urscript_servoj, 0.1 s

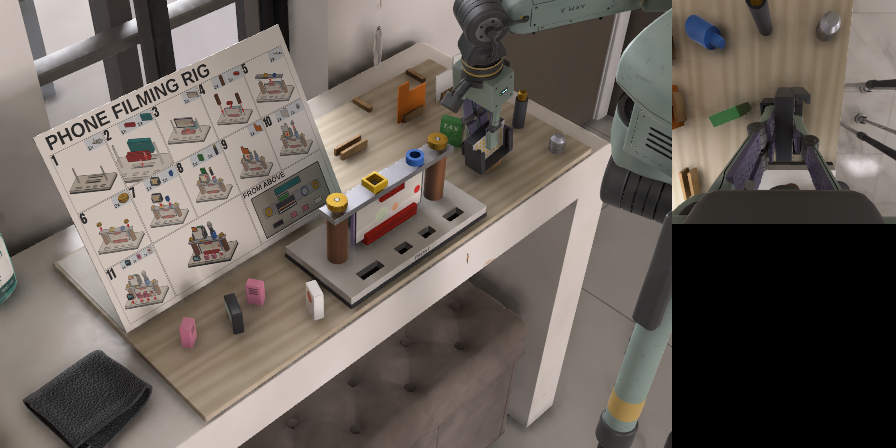R joints 73 108 -81 134 -76 93 -29, 560 -58 78, 1 -18 -98, -100 -3 0, 19. Torso joints 611. Base. Camera -235 953 1039, 56 -48 -68, -65 -76 0
servoj([1.2672, 1.8828, -1.4067, 2.3457, -1.3302, 1.6269, -0.5119])
rq_move(214)
set_torso([0.611])
set_base([0.000, 0.000, 0.0000])

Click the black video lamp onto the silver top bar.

servoj([1.2766, 1.9055, -1.3464, 2.3251, -1.2749, 1.6572, -0.5293])
rq_move(234)
